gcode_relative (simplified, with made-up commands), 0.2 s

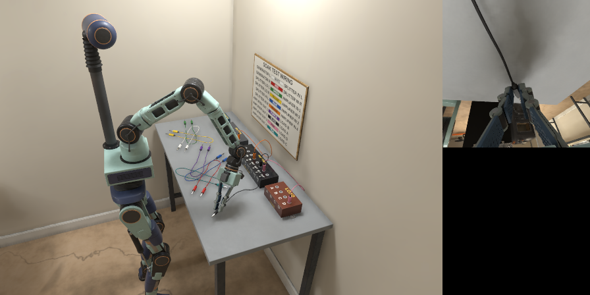R 367 -292 54, -44 -34 -83, 60 -80 1, 14. Base. Camera 41 -1360 1098, 25 80 -54, 95 -30 0

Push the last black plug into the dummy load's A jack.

G91 G1 X13.5 Y1.9 Z49.1 A2.3 B-6.4 C-2.1 S0.0
